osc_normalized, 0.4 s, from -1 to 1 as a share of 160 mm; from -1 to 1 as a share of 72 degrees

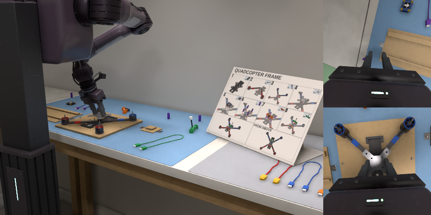R 319 19 56, 37 -6 -93, -14 -99 0, 43. L 339 453 134, 29 25 -92, 4 -97 -25, 27. Base. Camera -895 -925 494, 86 44 -26, 46 -89 -1

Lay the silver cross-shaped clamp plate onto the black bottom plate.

[0.020, 0.018, -0.064, 0.003, 0.003, 0.000, 0.40, 0.000, 0.000, 0.000, 0.000, 0.000, 0.000, 0.50, 0.000, 0.000, 0.000]
